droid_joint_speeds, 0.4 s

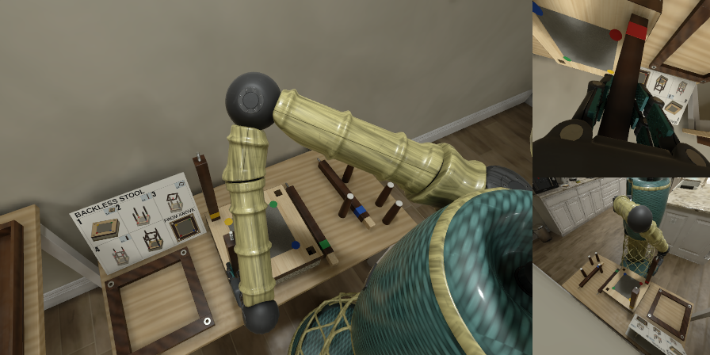R joints 107 -11 48 123 68 91 -10, 513 78 289, 64 -40 -66, 53 85 0, 38. Torso joints 626. Base. Camera 277 292 1181, 33 -50 -80, -83 -56 1

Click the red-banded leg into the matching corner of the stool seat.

[0.00, 0.00, 0.00, 0.00, 0.00, 0.00, 0.01, 0.39, 0.002, 0.000, 0.000, 0.000]
